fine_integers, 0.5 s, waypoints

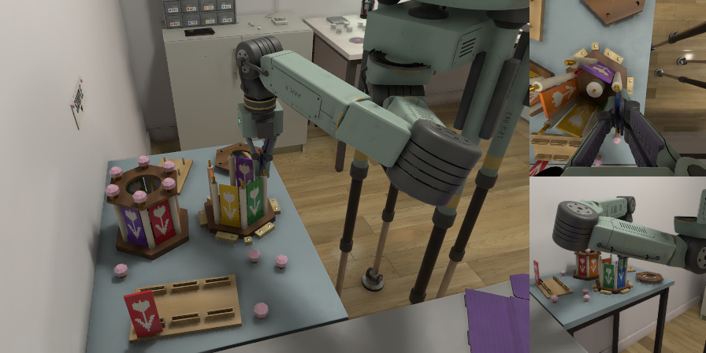R 500 -128 124, 1 0 -100, -89 45 0, 3. Base. Camera 958 420 617, -53 -61 -59, -76 66 -1
49964,-12815,12394,-16422,26735,-51,284,0,0,0

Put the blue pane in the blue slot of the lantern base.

49980,-12795,11046,-16422,26742,-53,0,-6,3,1
